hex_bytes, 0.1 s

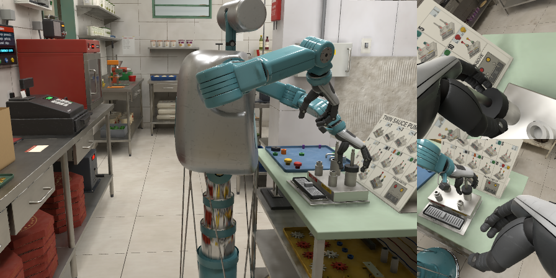R 302 194 1094, -35 83 43, 93 33 14, 40, tips 15 19 125, 21 74 125, 4 74 125. L 518 410 1297, 1 100 -2, -93 2 36, 56, tips 16 -12 124, 24 -82 125, 7 -82 126. Base. Camera 529, 0 23 97, 100 0 0

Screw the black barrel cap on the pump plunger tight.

80080080080080080094E8008008008008008008008008007FC7FB80080C80F55D7978007C48008038338018008357F3800800800
